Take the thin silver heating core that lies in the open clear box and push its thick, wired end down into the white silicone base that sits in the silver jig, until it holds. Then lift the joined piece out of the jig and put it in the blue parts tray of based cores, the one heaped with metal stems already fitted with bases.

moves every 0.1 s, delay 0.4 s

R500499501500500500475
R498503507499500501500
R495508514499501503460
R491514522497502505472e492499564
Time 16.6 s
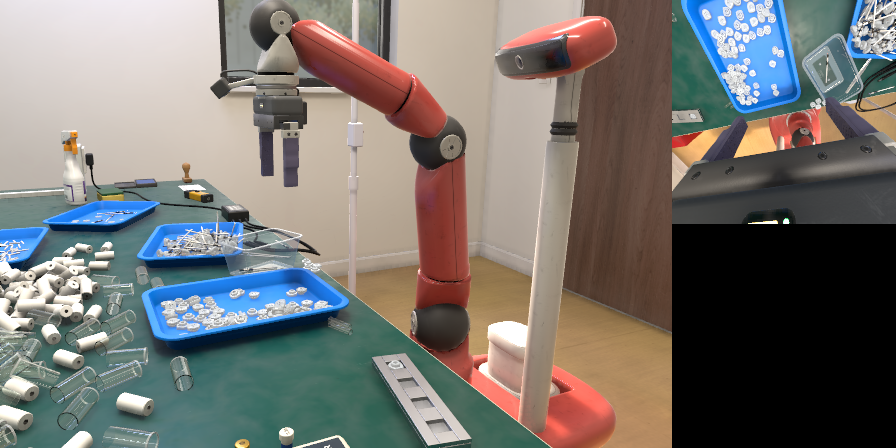C514 R477534455500600500459500591110e545520483

R488517524496503509500e490504574
R488517526495503511476e498508566
R488521528494503513500
R485528533494504516465
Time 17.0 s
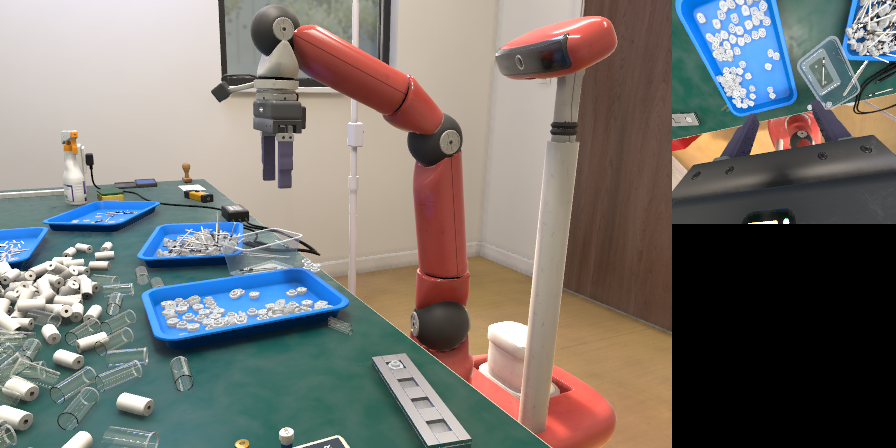C514 R475536458497600499460499592067e545519490

R485530534494505517500
R488530529494504515500e518519549
R491526520496503511500e514516536
R494520513498502506500
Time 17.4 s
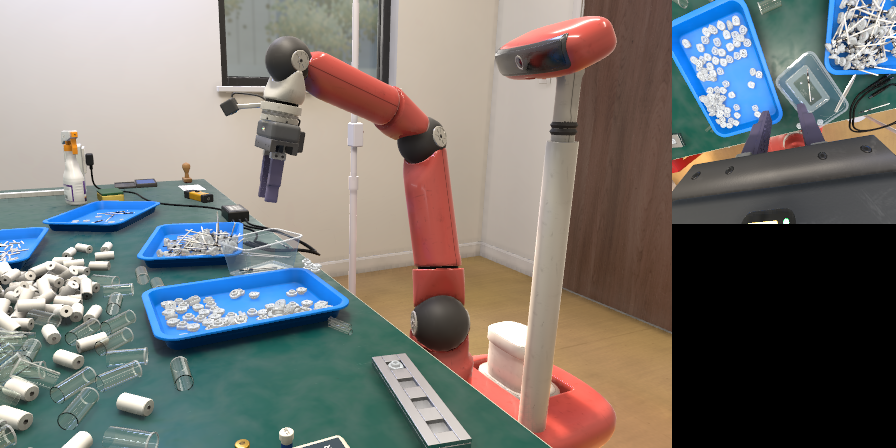C514 R469546470480598492464500593030e544522518

R497512506499501503500
R499505503
hold
hold
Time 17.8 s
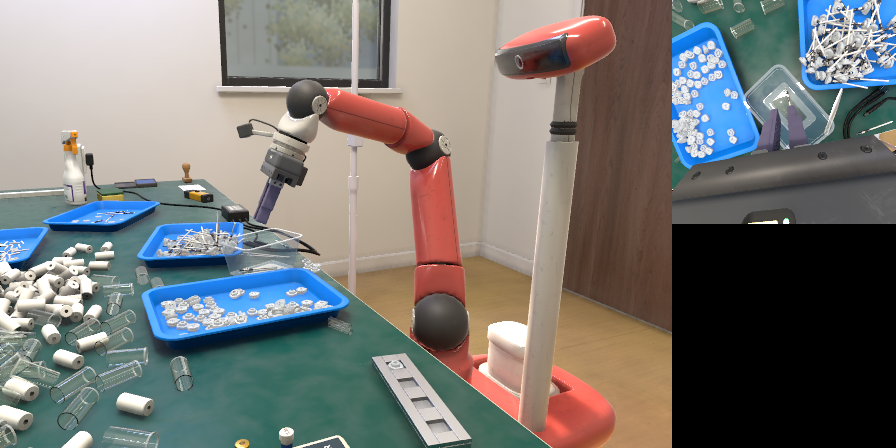C514 R464558481461591487470500595012e551530539

R501510500
R501520500
R500525500500499500500
R500527500
R500526500e500504506
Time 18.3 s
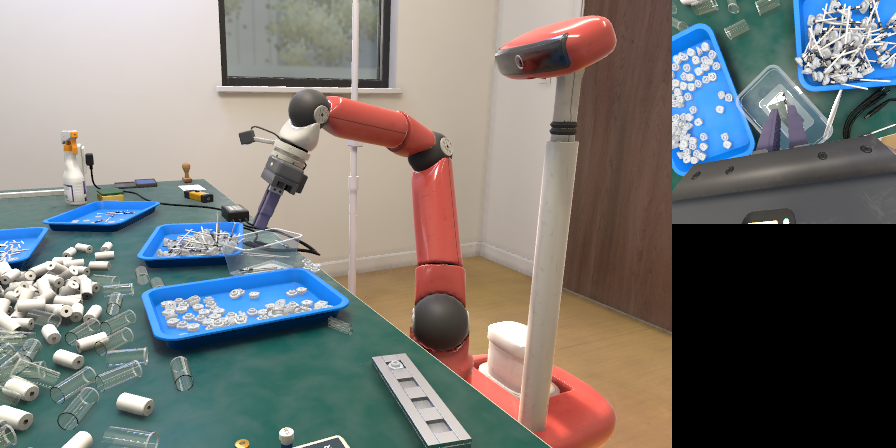C514 R464560482459590487470500595012e553531542

R501522500e499504505
R501518500
R500514500
R500510500
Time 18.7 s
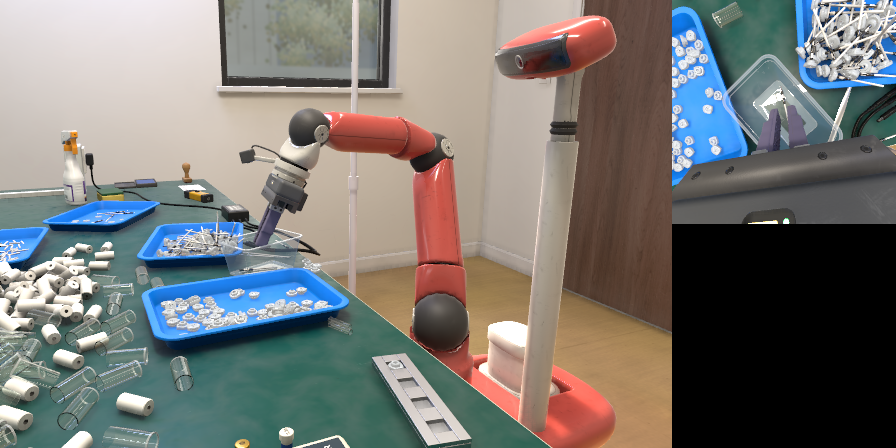C514 R464570482460590487469500595012e554532543

R500507500
hold
hold
R500502500500500499488
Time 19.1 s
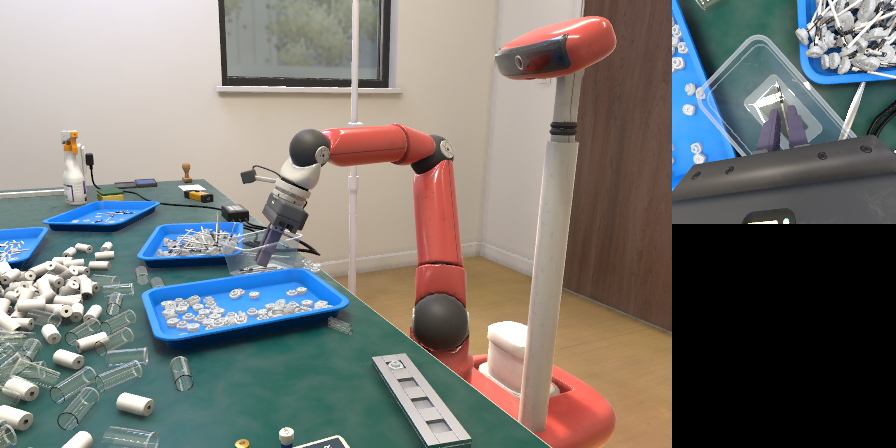C514 R464578482459590487469500595012e554533545

R500501500
hold
hold
hold
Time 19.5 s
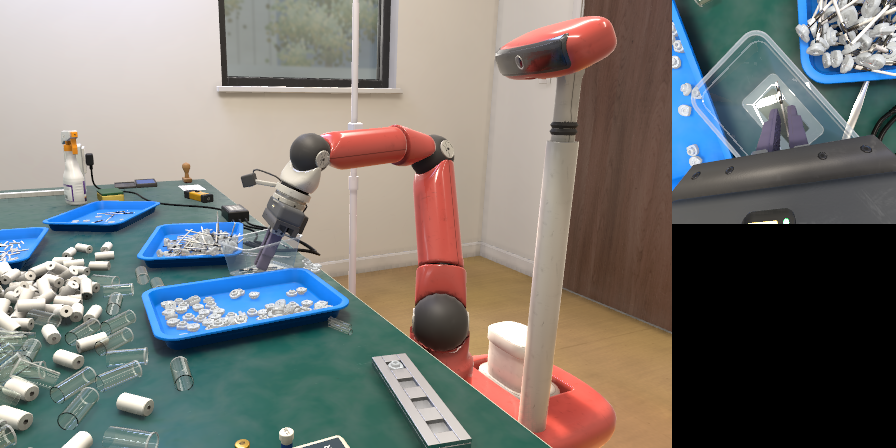C514 R464579482459590487469500595012e554533545

hold
R500495499
R500488499
R501479499
R501473499e497498498
R500470500e496498497
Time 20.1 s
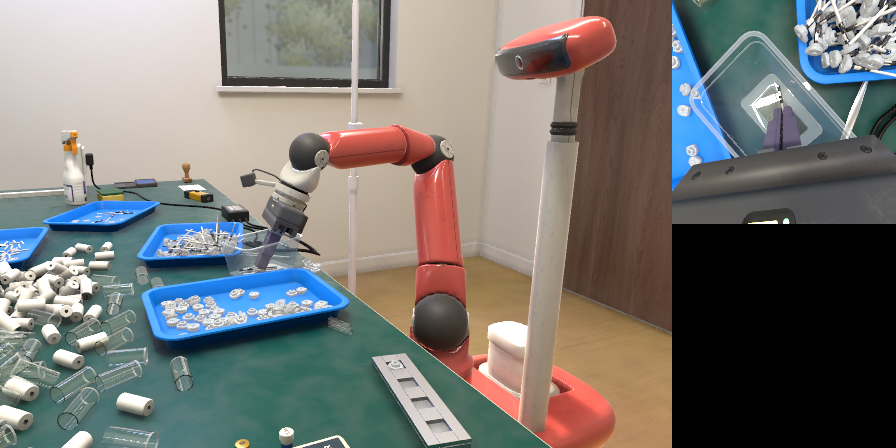C514 R464579482460590487469500595001e554533545

R500470500e496497495
R500476500
R500484500
R500492500
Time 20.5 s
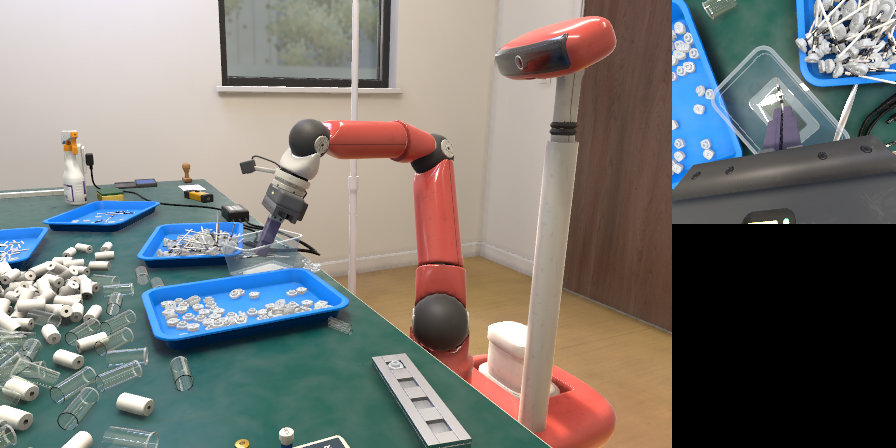C514 R464571482460591487469500595001e554533544

hold
hold
hold
R504493494500501500500
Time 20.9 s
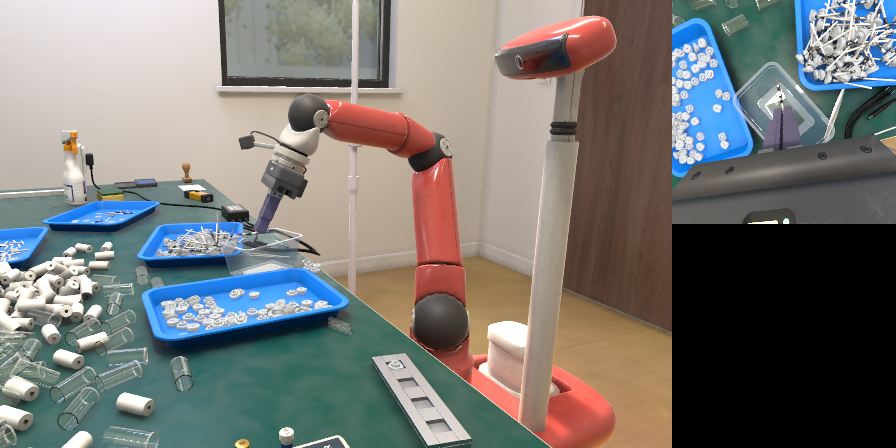C514 R464561482460591487469500595001e553531542

R508486486501503499500
R512481478502507496500
R515480472502511493500e495484466
R517482470501514490500
R517487471501515489500
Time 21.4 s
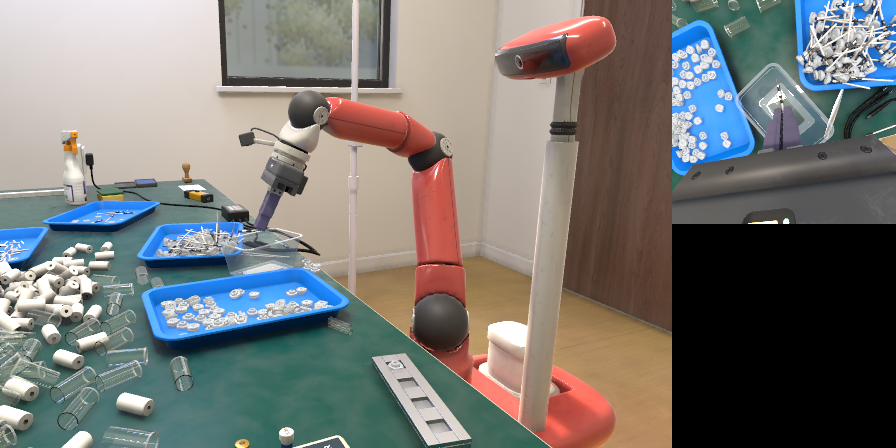C514 R464560481460591487470501595001e553531541

R517491471501515489500
R517495470501514489500
R517498470500514488500
R517500470499514487500
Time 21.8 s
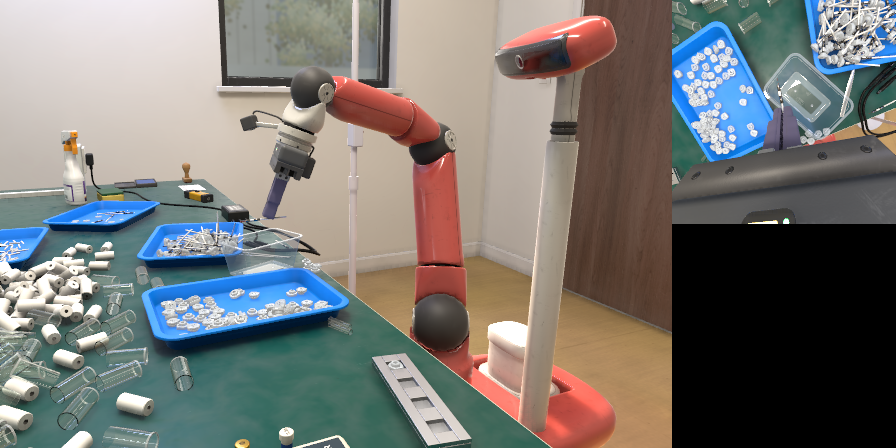C514 R470552470467594494484501599001e552525528

R518501471498514487500
R518501471497513487500
R517501472496512486500
R517501472496511485500
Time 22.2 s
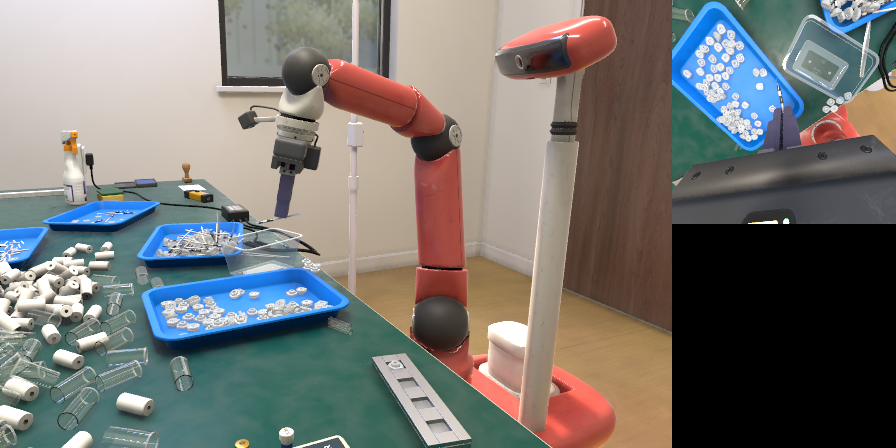C514 R478549457483599501506500600001e550520510

R517501472495511485500
R518500472494510485500
R517500474494510485500
R517501474493509485500
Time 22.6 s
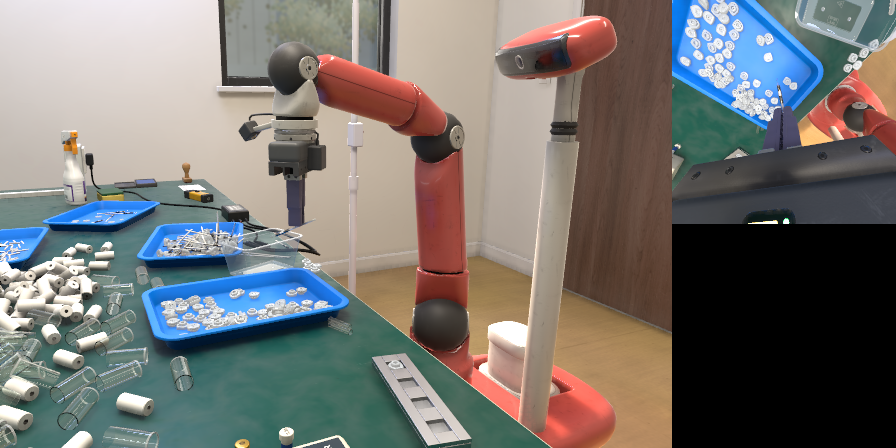C514 R485550444503600499526501597001e548519497

R517501474492508485500
R517500474492508485500
R516500475491507485500
R516501475490507485500
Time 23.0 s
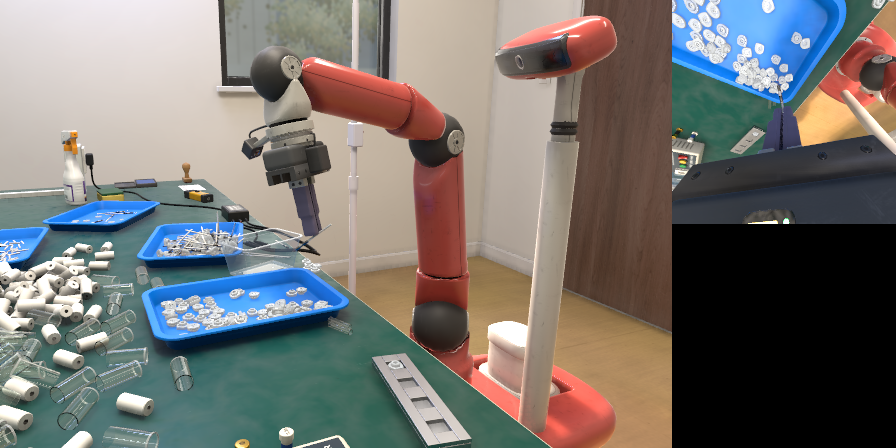C514 R492550432524596489540500591001e545520487

R516501475490507485500
R515502475490506485500
R515504476489506485500
R515505477489506485500
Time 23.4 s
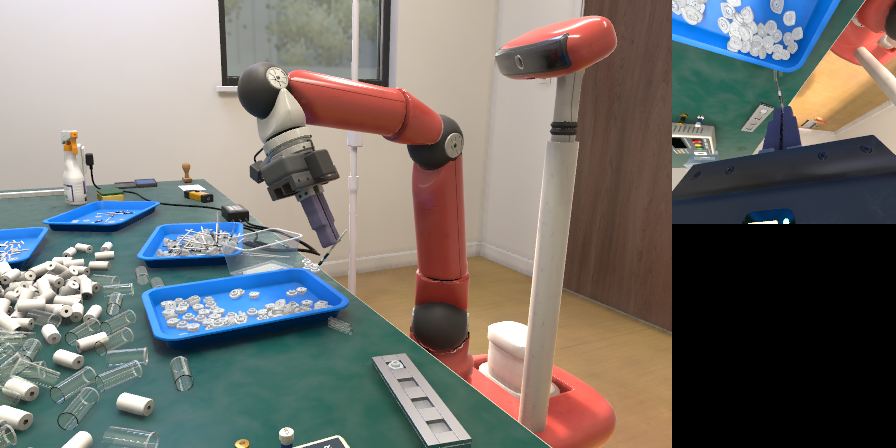C514 R499551420543587475551500586001e544520483

R514506479489505486500
R513508480490505488500
R512510481491504489500
R512510482491504490500
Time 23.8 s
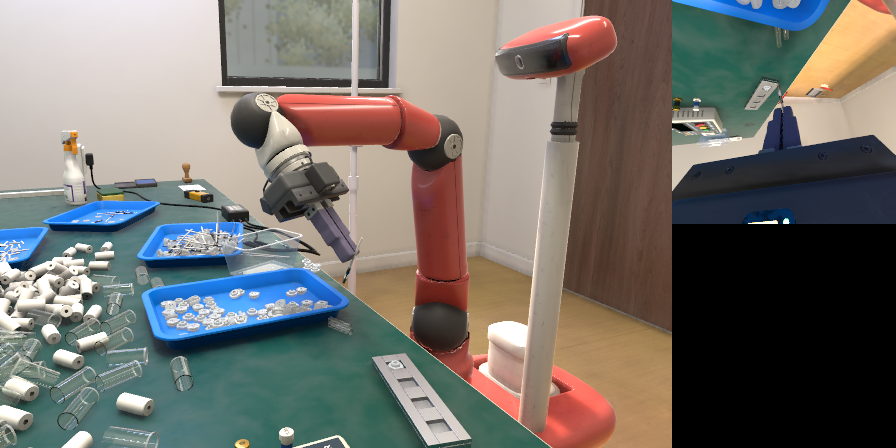C514 R506552409557571458559500581001e544520483

R512513481493503493500
R512513483495502495500e502501491
R509512485
R507510489
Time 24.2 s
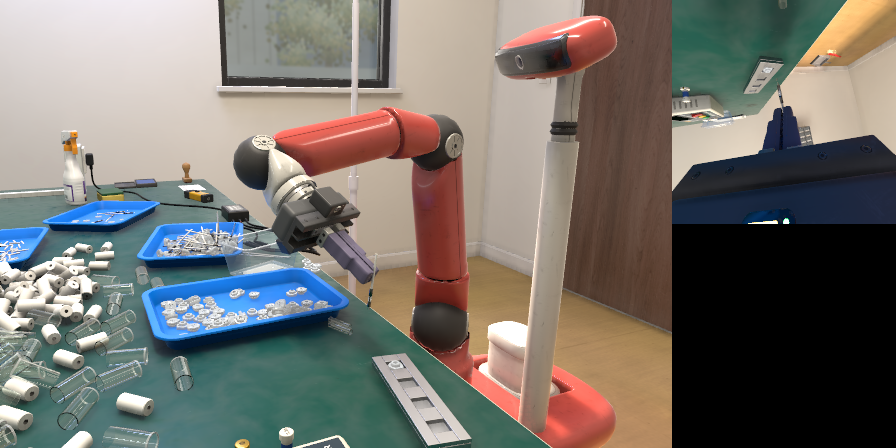C514 R512556399566552445564500577001e544520482

R505507493
R504505496
hold
hold
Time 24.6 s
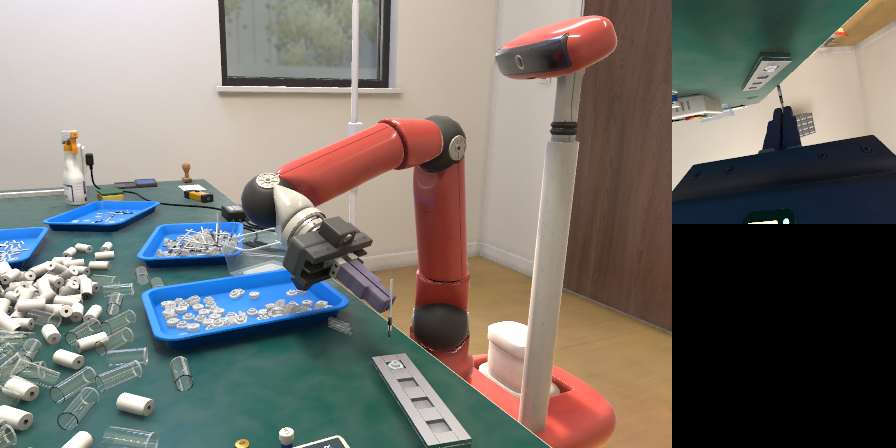C514 R516562391568542439567500574001e545521479

hold
hold
hold
R500498502
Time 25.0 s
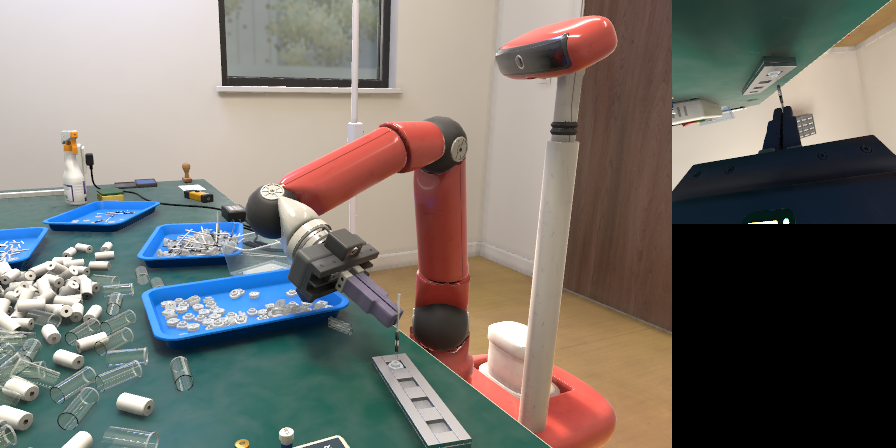C514 R518564389568542439567500574001e545521478

hold
hold
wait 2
R500500500
R500501499499500499500
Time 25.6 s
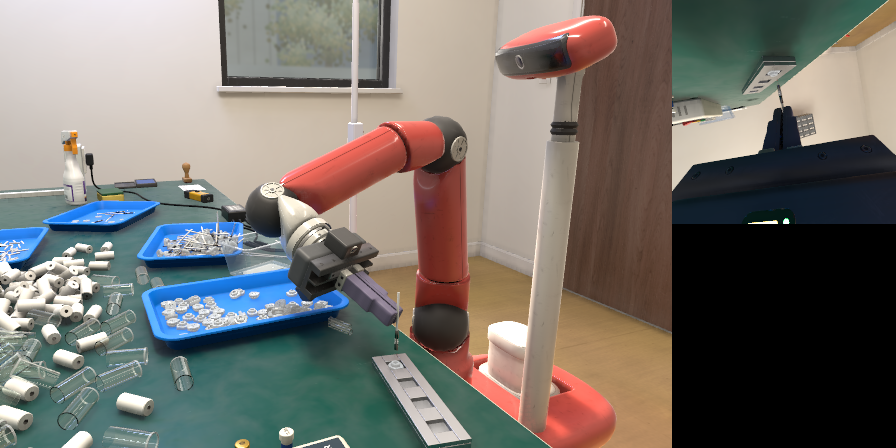C514 R517564389567542439567500574001e545521478

R500502499
R500503500500500500500
R501503501
R501504501
R500504501
R500503501
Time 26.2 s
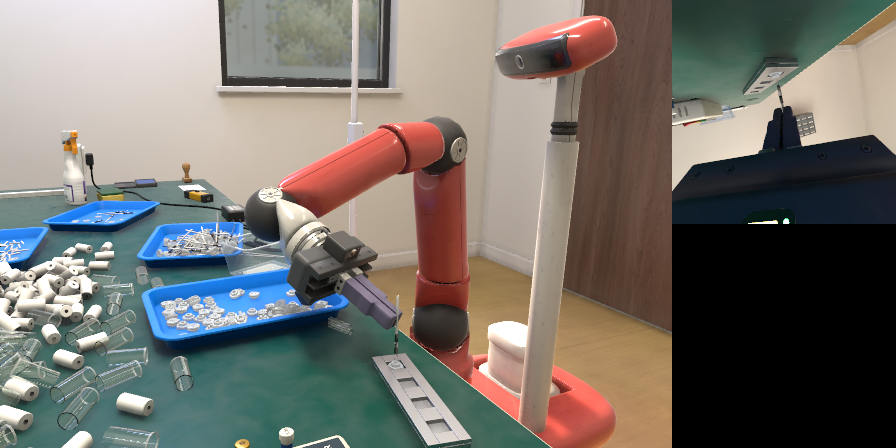C514 R517565389568541439567500574001e544521477

R500503501
R501503501
R500504501
R500503502
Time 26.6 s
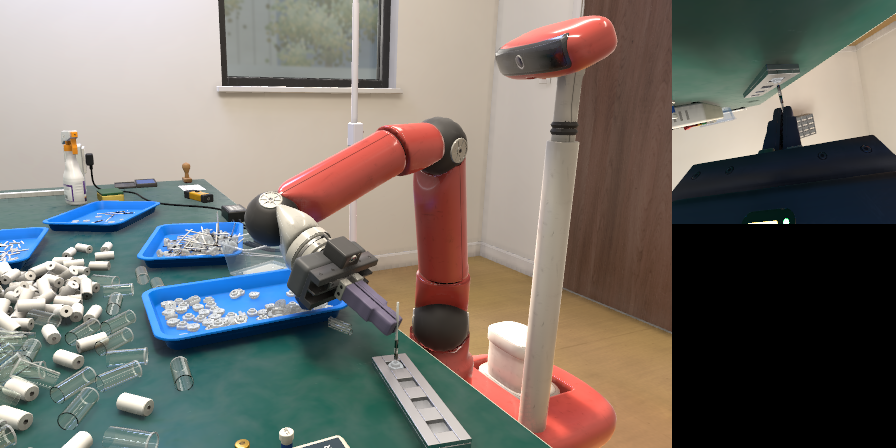C514 R517567389568541439567500574001e544521477

R500503501
R501503501
hold
hold
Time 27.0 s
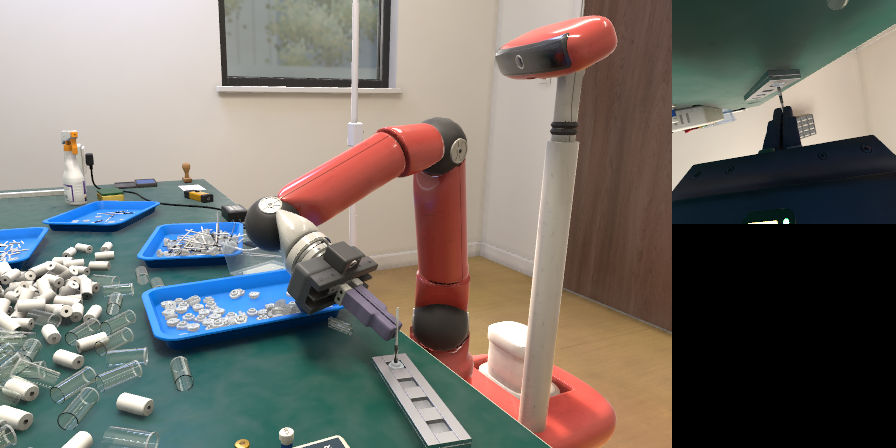C514 R517568389568541439567500574001e544521476

hold
hold
R500498501
R500493501
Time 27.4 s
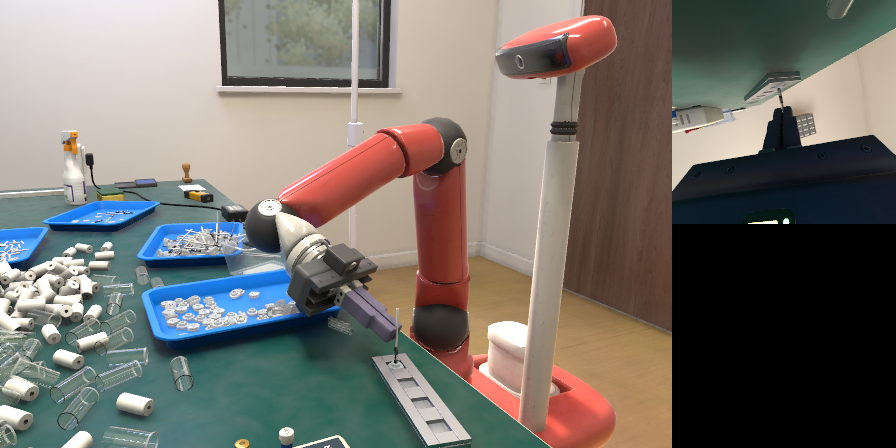C514 R517569389568540439567500574001e544521476

R501484501
R501478501
R501479501
R501483501
R501490501
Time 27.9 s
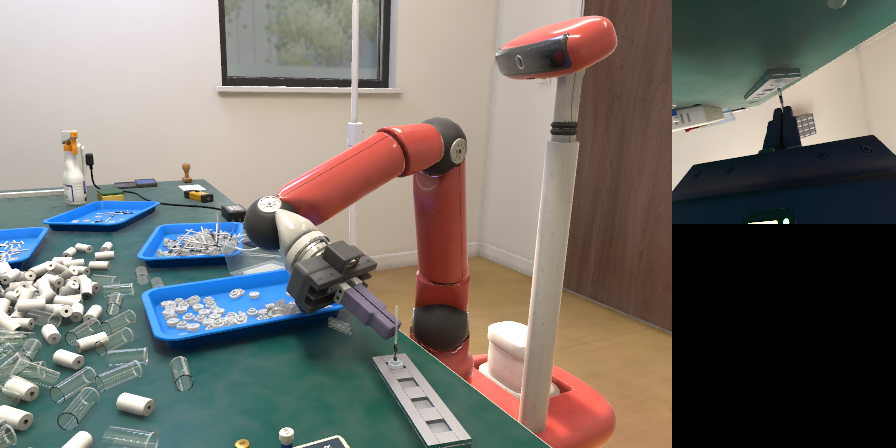C514 R517567389568541439567500574001e544521476

hold
R500499501
hold
R499498502
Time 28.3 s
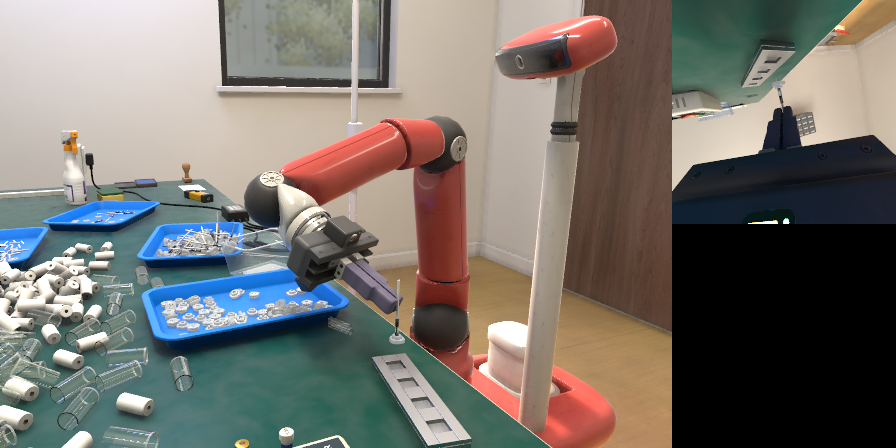C514 R517559389568541439567500574001e545521479

R495495508
R489490516
R480485527501501502500
R473482536503502504500
R469482541505503507500
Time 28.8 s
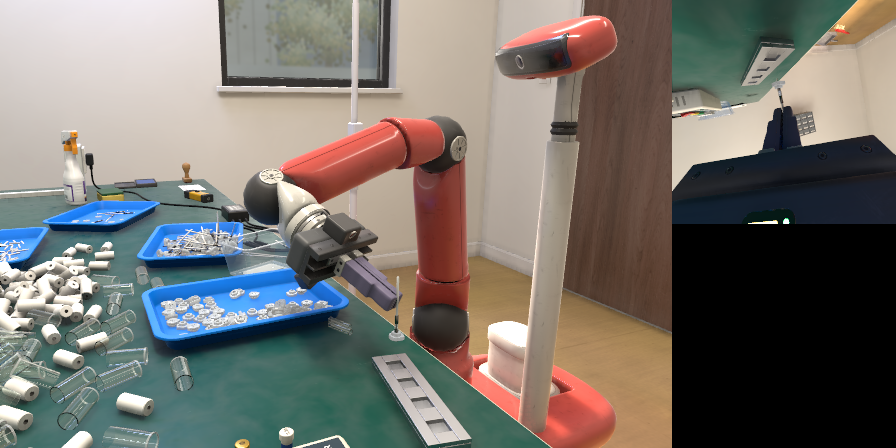C514 R517559389568541439567500574001e545521479

R468485542508504510500
R467490544509506512500
R466493545510506513500
R465495546510506514500
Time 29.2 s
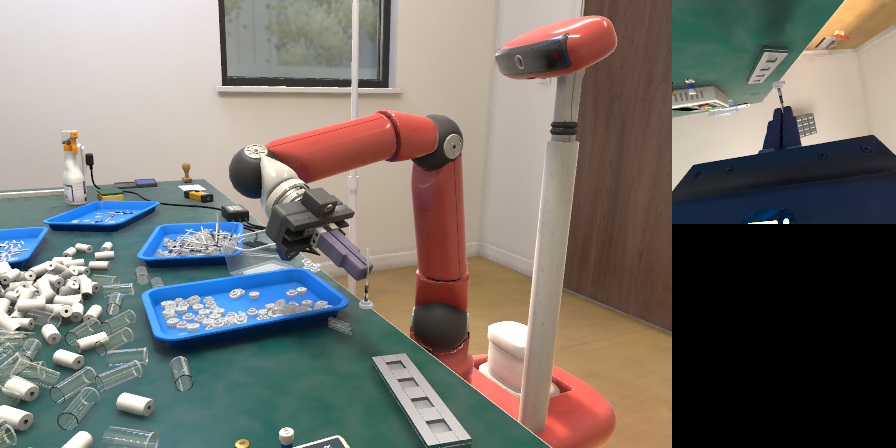C514 R507552401565546439568501573001e544520482

R464498546511507514500
R465499546511507514500
R465499546511507514500
R466499545511507514500
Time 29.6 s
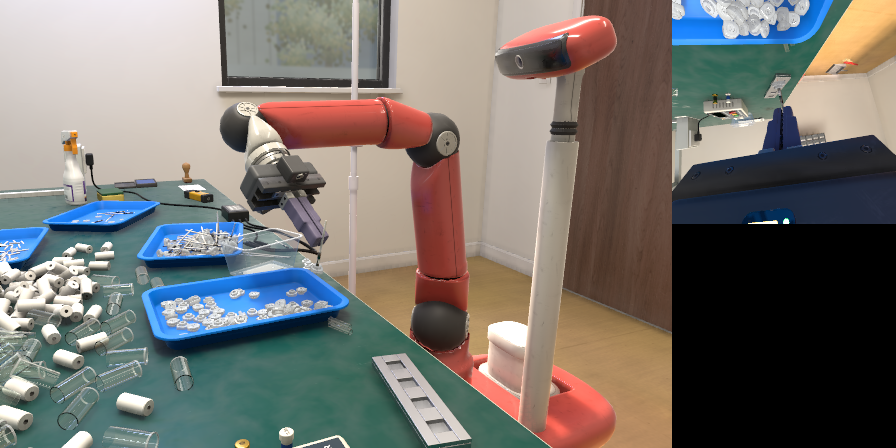C514 R493548420550564442574504567001e544520488

R466499545512507514500
R467498544513508513500
R467498544513508512500e495502492
R466499544513508512500
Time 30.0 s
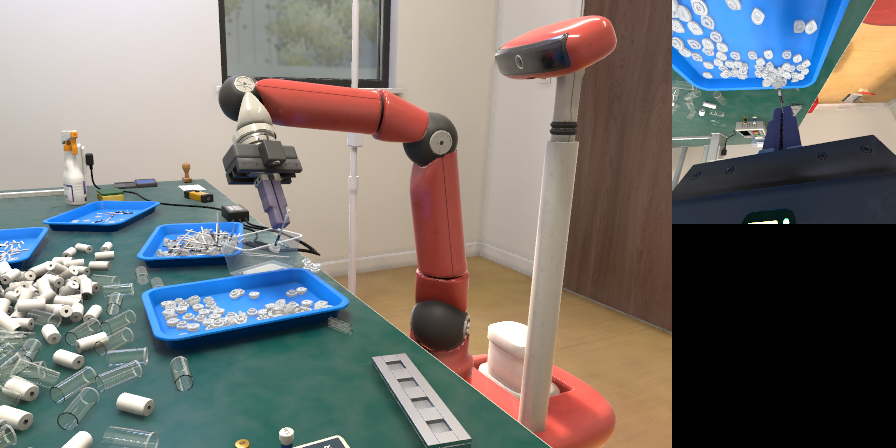C514 R477548439529581449580510560001e543520490

R467499543514508512500
R467499544515508511500
R467498543515508510500
R466499543515508509500
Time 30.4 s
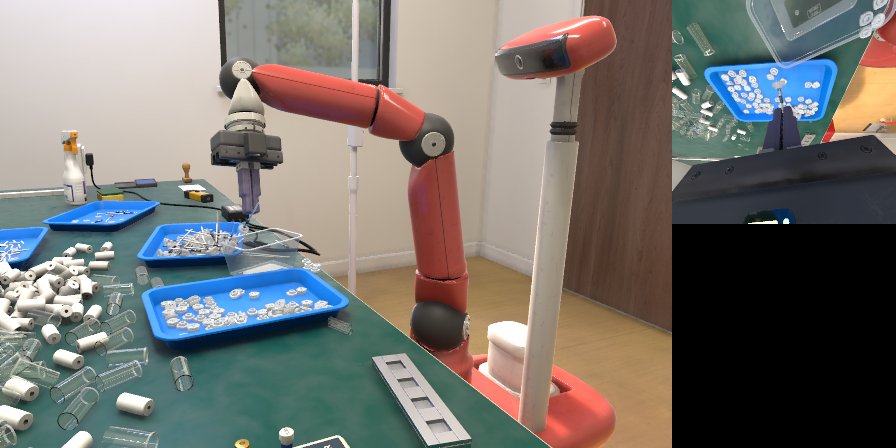C514 R463547458508593463584514553001e541520489

R467499544515508507500
R466498545516509506500
R465499546517509506500e466514481
R464501547517509504500e461517484
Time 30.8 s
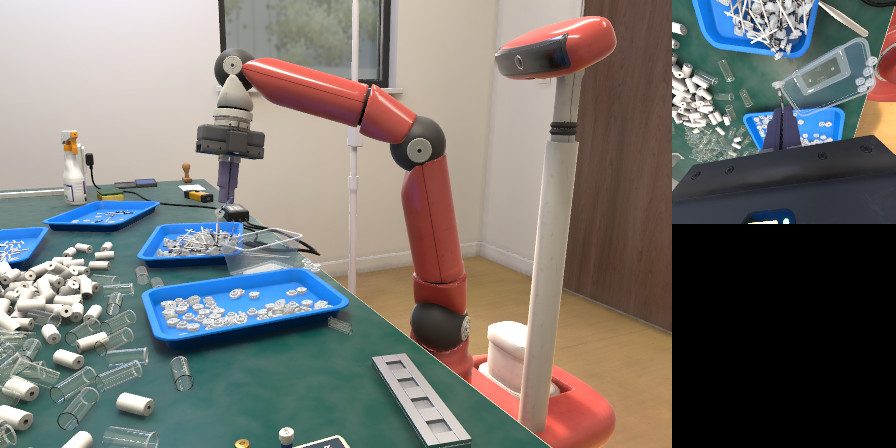C514 R449547477490598484587517546001e537521484

R464504546517508502500
R464509546517508501500
R466515544517507500500
R468521542516507499500
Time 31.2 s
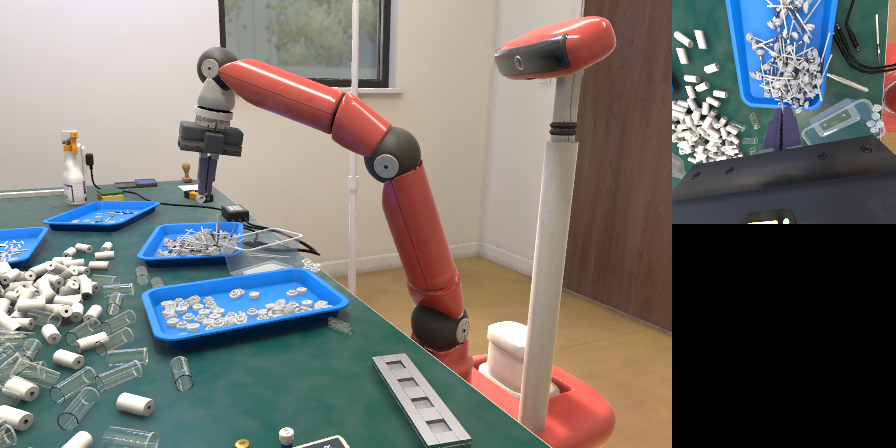C514 R434547496481598509592514538001e525525477

R470525539514506498500
R474527532510504499500
R479526526506502499500
R486520519
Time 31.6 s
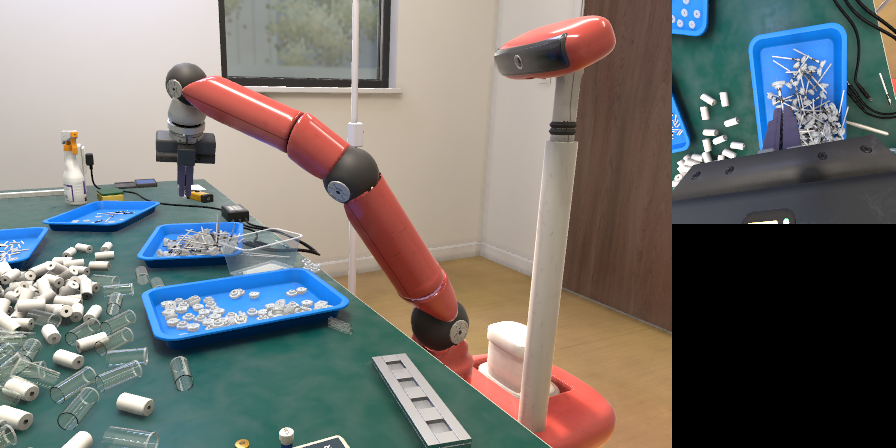C514 R419551515484592535595506529001e507534475

R491514512501500500500
R496506506
hold
hold
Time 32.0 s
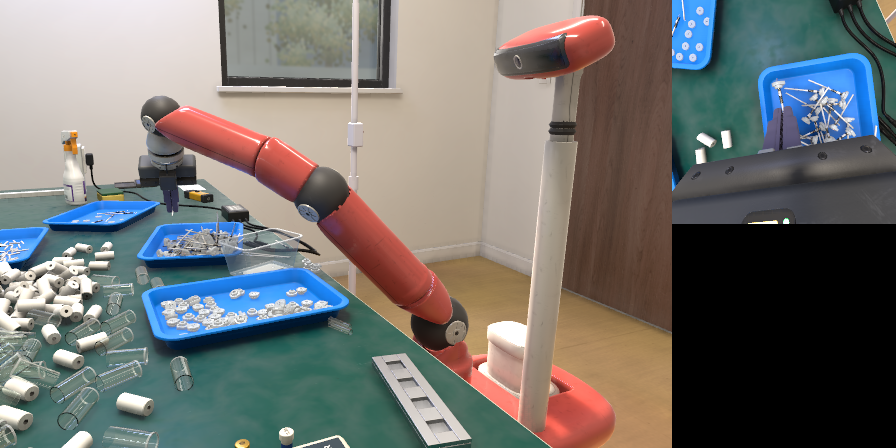C514 R409563528488588547597500524001e494543476

hold
hold
hold
R502500499
hold
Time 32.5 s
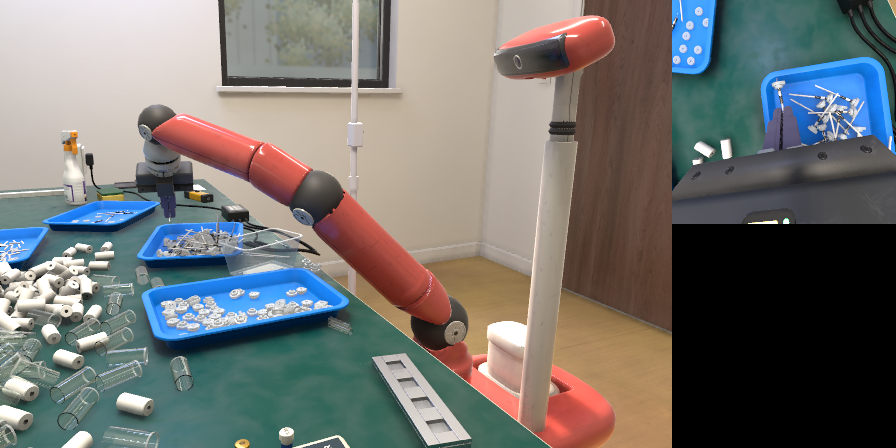C514 R407565531488587547597500525001e491545478

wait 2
R500507500
R500514500
R500519500
R501520501
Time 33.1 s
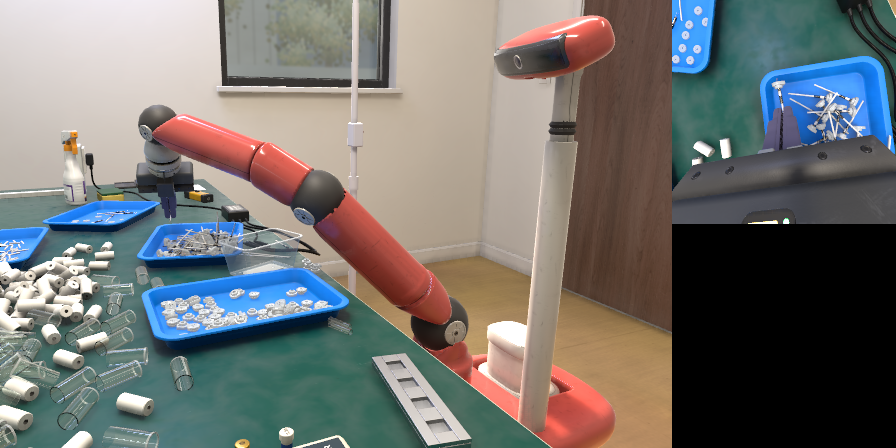C514 R407565530488587547597500524001e492544477

R501519500e501503489
R501515500
R500510500
R501505501
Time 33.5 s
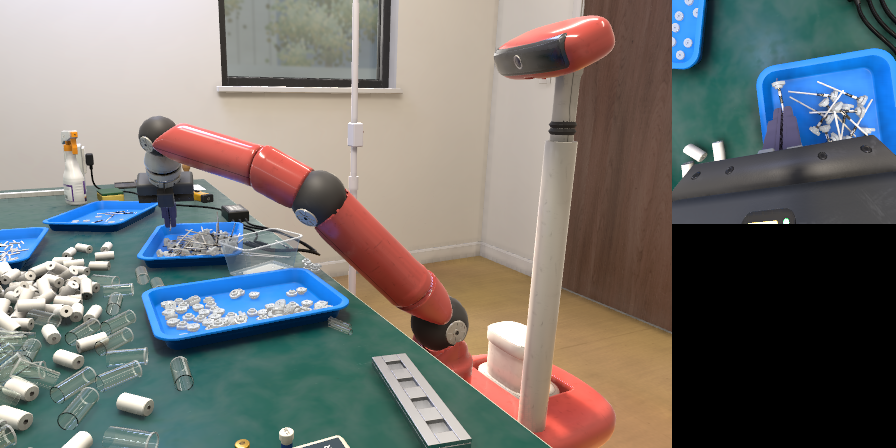C514 R407572530488587547597500525001e493544475

R501503500
hold
hold
hold
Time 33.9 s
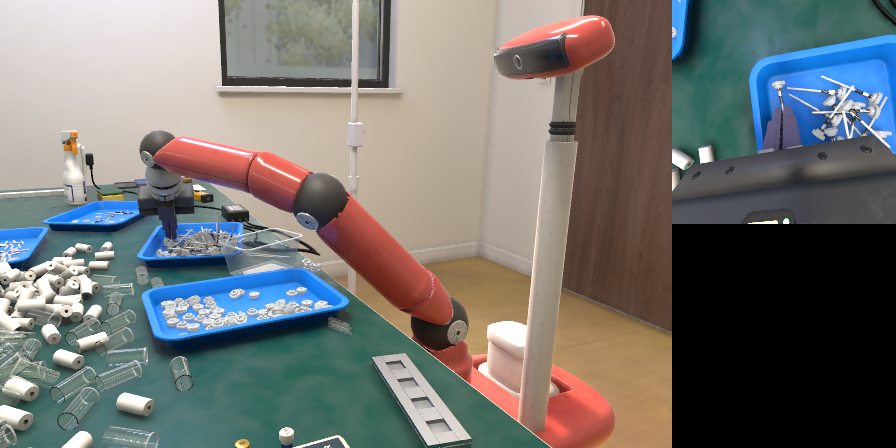C514 R407578530488587547597500525001e493545472

R501499500500500500510
hold
hold
hold
